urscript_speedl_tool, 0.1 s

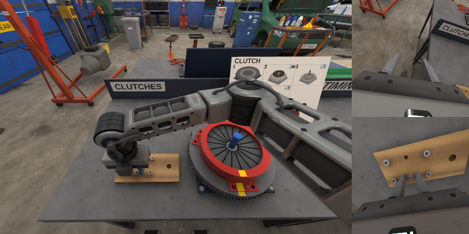R -130 404 162, 0 100 0, 100 0 2, 28. L -531 210 222, -6 64 76, 100 0 8, 60. Base. Head 0 44. Camera 438, 0 70 72, 100 0 0

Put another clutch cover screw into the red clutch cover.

speedl(in_tool([0.000, -0.001, 0.004, 0.00, 0.00, 0.04]), a=5) # right
rq_move(255) # right
speedl(in_tool([0.000, 0.000, 0.000, 0.00, 0.00, 0.00]), a=5) # left
rq_move(116) # left
set_base([0.000, 0.000, 0.00])
set_head([0.00, 0.00])
